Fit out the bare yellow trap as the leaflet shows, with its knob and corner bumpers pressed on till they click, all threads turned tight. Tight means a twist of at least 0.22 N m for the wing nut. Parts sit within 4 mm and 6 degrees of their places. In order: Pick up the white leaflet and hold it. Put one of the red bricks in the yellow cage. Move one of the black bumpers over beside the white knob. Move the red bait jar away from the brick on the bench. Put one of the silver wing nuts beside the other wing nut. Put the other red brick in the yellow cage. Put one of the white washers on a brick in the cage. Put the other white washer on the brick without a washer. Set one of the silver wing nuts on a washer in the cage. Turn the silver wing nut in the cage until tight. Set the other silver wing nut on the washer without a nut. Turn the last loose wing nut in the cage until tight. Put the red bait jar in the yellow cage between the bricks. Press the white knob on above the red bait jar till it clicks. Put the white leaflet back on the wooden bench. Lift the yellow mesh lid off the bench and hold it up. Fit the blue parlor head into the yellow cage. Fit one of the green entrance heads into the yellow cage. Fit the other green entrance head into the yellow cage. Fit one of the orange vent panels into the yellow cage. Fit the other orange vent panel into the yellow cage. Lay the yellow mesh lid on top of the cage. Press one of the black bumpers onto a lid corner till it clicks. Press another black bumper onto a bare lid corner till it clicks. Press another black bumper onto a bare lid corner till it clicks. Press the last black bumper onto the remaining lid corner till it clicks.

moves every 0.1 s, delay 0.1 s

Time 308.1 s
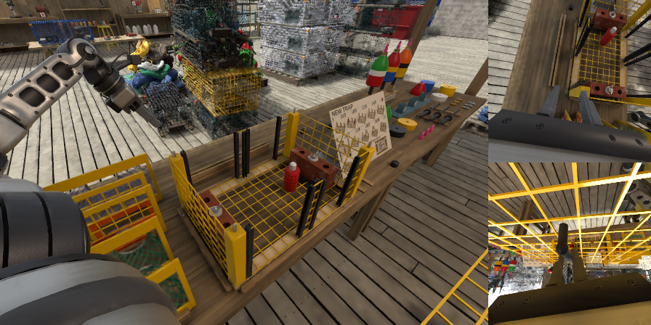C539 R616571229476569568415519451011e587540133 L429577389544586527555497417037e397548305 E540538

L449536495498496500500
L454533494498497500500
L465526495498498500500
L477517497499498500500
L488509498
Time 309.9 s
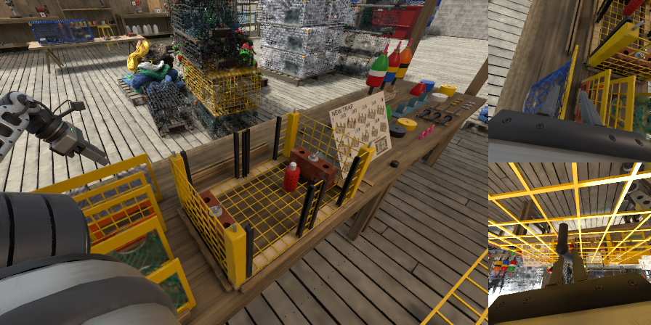C539 R616571229476569568415519451011e586540133 L391600374543586526559494420037e393558293 E540538

L491522493
L498522498
L500519499
L500512500
L500504500
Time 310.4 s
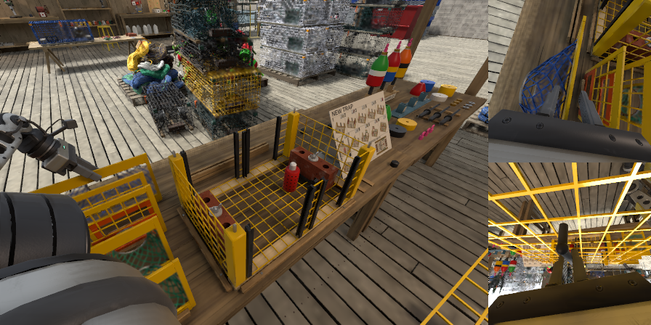C539 R616571229476569568415519451011e587540133 L387611371544586525559494419037e394560292 E540538

hold
L500500500500500500463
hold
hold
hold
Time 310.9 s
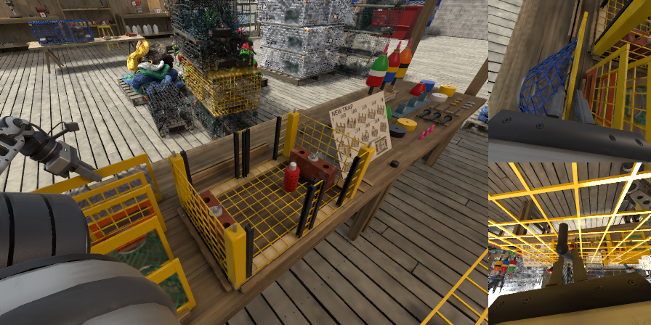C539 R616571229476569568415519451011e586540133 L387611371544586525559494419005e394560292 E540538

hold
hold
L500488500e499498500
L500475501500500500500e498495500
L502466503500499501500e496491502
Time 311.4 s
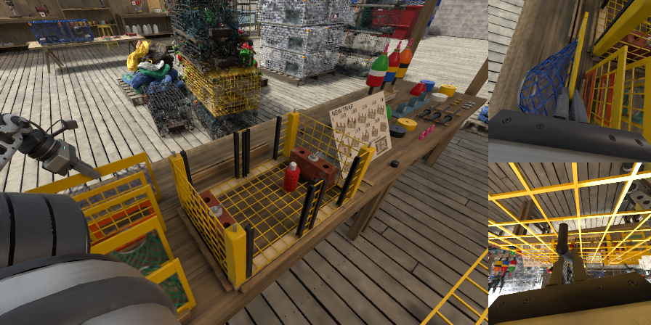C539 R616571228476569568415519451011e587540133 L387606371543586525559494420006e394560292 E540538

L504463505499498501500e497489502
L511457509498496501500
L517451512497494502500
L521448514497493503500
L522447515496493504500e505481519
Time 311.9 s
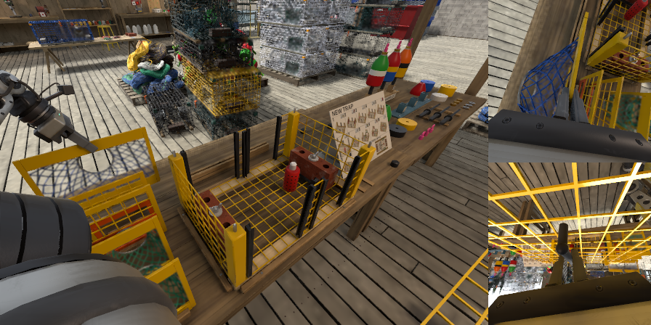C539 R616571229476569568415519451011e587540133 L394582376538589525566493426006e392551295 E540538

L523446516496493504500e508478524
L524447517497492503500e510476525
L529452517497490504500e512475526
L535458519497487504500e514476524
L542466521498485505500
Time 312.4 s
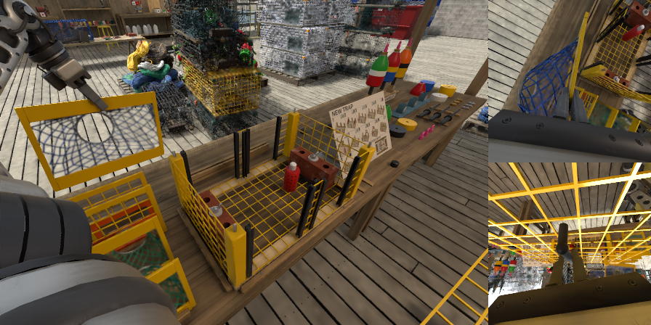C539 R616571229476569568415519451011e587540133 L407557385528593523577493437006e397540306 E540538

L547472521499484506500
L550475520499483505500
L551477518500482505500
L552479515501481504500
L554482513502481503500
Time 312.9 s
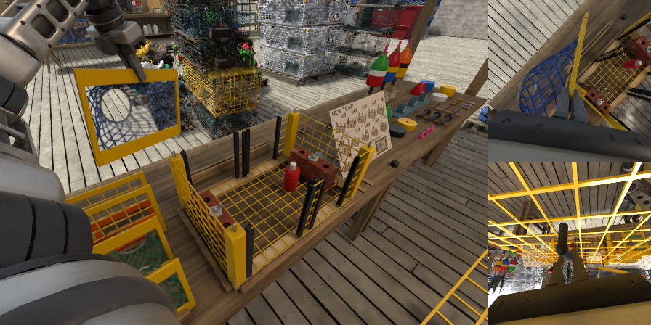C539 R616571229476569568415519451011e587540133 L433543395510596527594500465006e408528319 E540538

L556488510502481503500e529478517
L558494507502480502500
L558496503502480502500
L558499501503481502500
L558499498503481502500
